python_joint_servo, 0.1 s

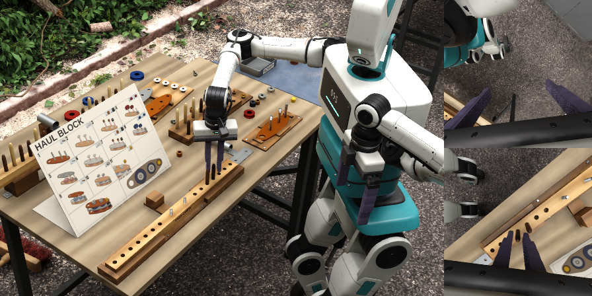R joints 82 36 -89 103 -97 88 -18, 443 -136 87, 0 0 -100, 100 -8 0, 22. L joints 30 111 13 139 -44 102 -129, 204 312 322, 0 0 -100, 0 100 0, 128. Torso joints 372. Base. Camera 783 1318 1319, -19 -77 -61, -98 21 5
right.servo_j([1.436, 0.621, -1.561, 1.798, -1.688, 1.530, -0.313])
right.gripper.move(0.022)
left.servo_j([0.518, 1.930, 0.235, 2.428, -0.762, 1.780, -2.249])
left.gripper.move(0.128)
torso.move(0.372)
base.move(0.000, 0.000, 0.000)

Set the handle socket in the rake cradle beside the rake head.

right.servo_j([1.476, 0.637, -1.533, 1.816, -1.645, 1.572, -0.323])
left.servo_j([0.515, 1.932, 0.238, 2.429, -0.761, 1.778, -2.249])
